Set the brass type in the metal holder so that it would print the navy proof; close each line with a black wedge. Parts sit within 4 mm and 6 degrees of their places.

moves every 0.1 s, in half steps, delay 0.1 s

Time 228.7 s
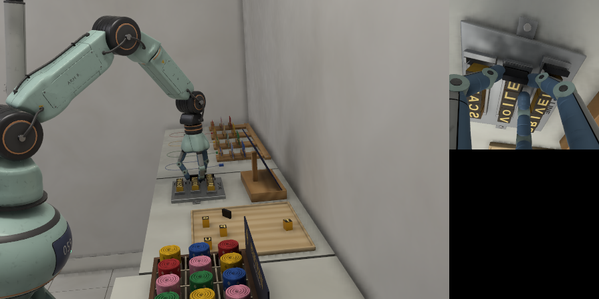C514 R474622632502600501599498483030t500464647i509506648m480511647e431503580

hold
Rt500491500i504503500
Rt500485499i507504500
R500504500t500479499i508505500
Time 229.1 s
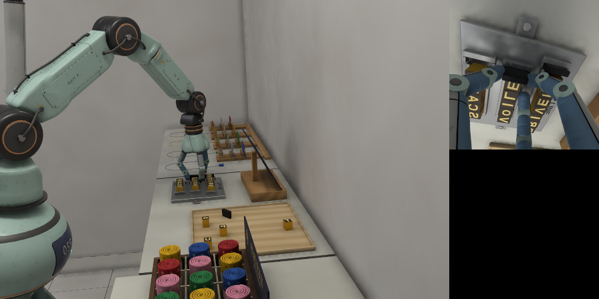C514 R474623632502600501599499483034t500461647i510506647m480511647e431503580

Rt500492500i507504500
Rt500504501i501500500
Rt500510501i497498500
Ri494496500
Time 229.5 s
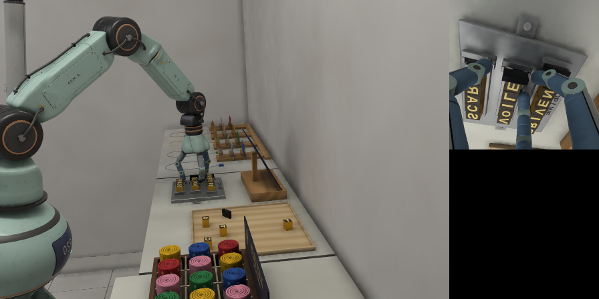C514 R474623632502600501599498484045t500451647i516510647m480511647e431503580

Rt500504500i496498500
Ri499499500
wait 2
R500492500i501500499
R500482500500498500500
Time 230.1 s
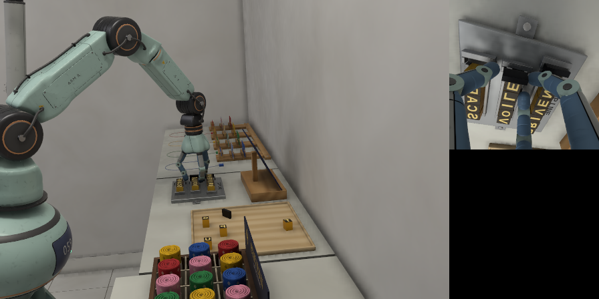C514 R474623632502600501599498483038t500456647i513507647m480511647e431503580

R498478502500492500500
R495478503500478502500
R490482509498446502500
R487486516498418500500
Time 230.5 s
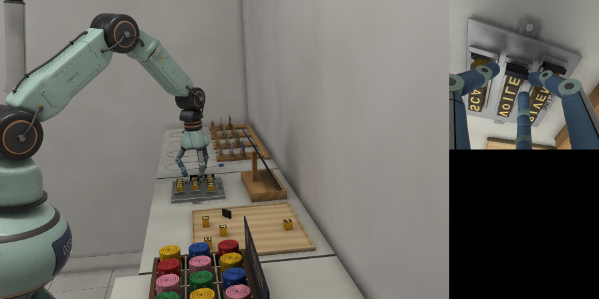C514 R473618633501600501600499496038t500456647i513507646m480511647e429501580

R485492518498406500500
R487498516498414502500
R492500509500448502500
R497500504500482500500
